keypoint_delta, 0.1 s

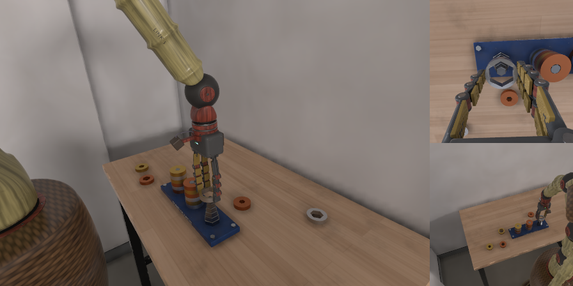R -39 403 585, -1 100 0, -55 0 83, 56. Base. Camera 533, -2 41 91, 100 6 0

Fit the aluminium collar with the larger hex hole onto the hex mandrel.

R500530500491501514509501487
